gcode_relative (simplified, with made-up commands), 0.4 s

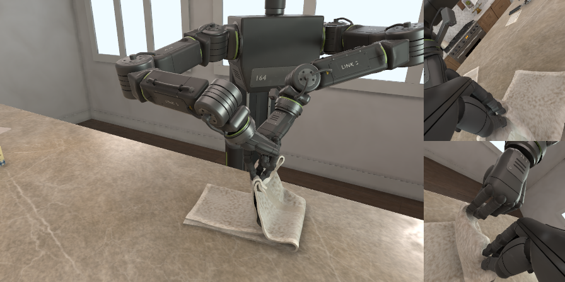R 505 -203 1062, 0 0 -100, -10 100 0, 1, tips 15 28 105, 21 41 105, 5 42 106, -8 36 47, -18 35 43. L 431 -158 1063, 0 0 -100, -45 89 0, 0, tips 15 -30 104, 21 -42 106, 5 -39 104, -9 -36 47, -18 -35 43. Camera 1087 -430 1404, -90 19 -39, 21 98 -1

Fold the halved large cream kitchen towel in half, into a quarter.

T1 G91 G1 X-35.9 Y-51.6 Z-59.7 A-0.2 B-0.1 C11.1 S0.0
T2 G91 G1 X-36.4 Y-50.6 Z-59.3 A0.1 B-0.4 C-11.9 S0.0
